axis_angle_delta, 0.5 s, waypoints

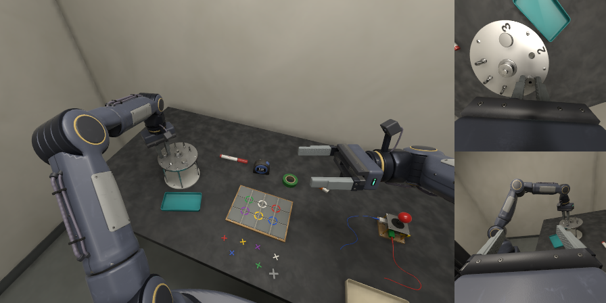R 400 -58 380, -22 97 -7, 95 20 -23, 110. L 539 435 142, 0 0 -100, -80 61 0, 21. Camera 51 24 721, 69 21 -70, 29 -96 0

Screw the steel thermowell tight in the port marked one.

right position: 0.0 0.0 0.0
left position: 0.1 0.0 -0.1; rotation: 0.00 0.00 -1.00 64.1; gripper: 0.0
